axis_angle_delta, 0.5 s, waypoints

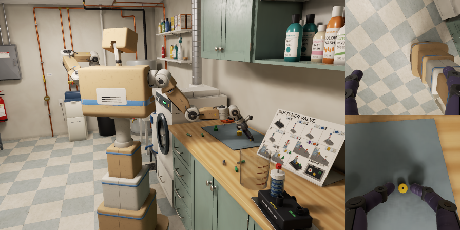R 212 -826 29, 22 -50 -84, -92 -39 0, 24, tips 0 -21 146, 0 20 147. L 365 367 276, 0 0 -100, 0 -100 0, 126, tips 0 75 146, 0 -74 147. Base. Camera -1503 -700 642, 94 22 -26, 23 -97 -2

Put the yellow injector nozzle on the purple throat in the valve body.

right position: 0.0 0.0 -0.3; rotation: -0.42 -0.01 -0.91 0.3; gripper: 1.4; thumb: 0.0 0.6 0.0; index: 0.0 -0.5 0.0
left position: 0.0 0.0 0.0; rotation: -0.47 -0.87 -0.14 0.1
base: 0.0 0.0 0.1
